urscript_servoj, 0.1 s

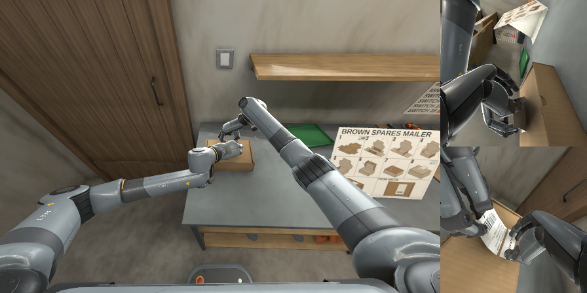R joints 56 19 -31 55 77 -79 -55, 663 -51 890, -7 3 -100, 12 99 2, 32, tips 16 22 123, 26 70 125, 6 70 124, -13 40 67. L joints 42 42 -71 105 -6 -25 23, 575 -64 920, 69 -14 -70, -13 94 -32, 21, tips 17 -26 123, 25 -64 125, 6 -63 124, -13 -41 64. Torso joints 670. Base. Head -1 47. Camera 127 -2 1426, 69 -1 -73, -1 -100 0
servoj([0.9856, 0.3387, -0.5404, 0.9618, 1.3404, -1.3731, -0.9647]) # right
rq_move(171) # right
set_thumb([0.016, 0.022, 0.123]) # right
set_index([0.026, 0.070, 0.125]) # right
set_middle([0.006, 0.070, 0.124]) # right
set_ring([-0.013, 0.040, 0.067]) # right
servoj([0.7282, 0.7310, -1.2315, 1.8397, -0.1100, -0.4418, 0.4051]) # left
rq_move(198) # left
set_thumb([0.017, -0.026, 0.123]) # left
set_index([0.025, -0.064, 0.125]) # left
set_middle([0.006, -0.063, 0.124]) # left
set_ring([-0.013, -0.041, 0.064]) # left
set_torso([0.670])
set_base([0.000, 0.000, 0.0000])
set_head([-0.0089, 0.8147])

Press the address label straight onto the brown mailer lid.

servoj([0.9904, 0.3217, -0.5415, 0.9096, 1.3514, -1.3632, -0.9951]) # right
rq_move(212) # right
set_thumb([0.019, 0.029, 0.123]) # right
set_middle([0.006, 0.071, 0.125]) # right
set_ring([-0.013, 0.040, 0.066]) # right
servoj([0.7322, 0.7327, -1.2325, 1.8332, -0.1026, -0.4372, 0.4051]) # left
rq_move(191) # left
set_thumb([0.017, -0.024, 0.123]) # left
set_index([0.025, -0.065, 0.125]) # left
set_middle([0.006, -0.064, 0.124]) # left
set_ring([-0.013, -0.041, 0.066]) # left
set_base([0.000, 0.000, -0.0003])
set_head([-0.0101, 0.8145])
